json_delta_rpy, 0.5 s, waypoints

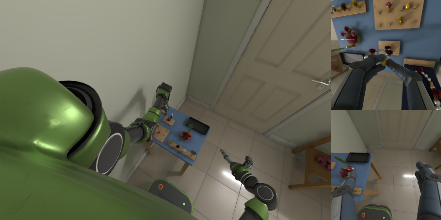R 466 -188 275, 76 11 -64, 14 -99 0, 126, tips 0 -75 146, 12 74 147, -12 74 147. L 596 359 154, -4 -32 -95, 11 94 -32, 0, tips 0 9 146, 12 -10 147, -12 -8 147. Base. Head 32 56. Camera 94 40 1024, 47 30 -83, 54 -84 0

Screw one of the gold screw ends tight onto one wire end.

{"right": {"position": {"x": -0.3, "y": -0.3, "z": 0.1}, "rotation": {"roll": 0.0, "pitch": -0.1, "yaw": 0.0}, "index": {"index_x": 0.0, "index_y": -0.1, "index_z": 0.0}, "middle": {"middle_x": 0.0, "middle_y": -0.1, "middle_z": 0.0}}, "left": {"position": {"x": 5.0, "y": -3.2, "z": -0.3}, "rotation": {"roll": 0.3, "pitch": -0.1, "yaw": -54.8}, "thumb": {"thumb_x": 0.0, "thumb_y": -6.3, "thumb_z": -2.4}, "index": {"index_x": 0.0, "index_y": 3.4, "index_z": -1.4}, "middle": {"middle_x": 0.0, "middle_y": 2.8, "middle_z": -0.5}}, "base": {"forward": -0.1, "left": 0.0, "turn_left": 0.0}, "head": {"pan": -0.1, "tilt": 0.0}}
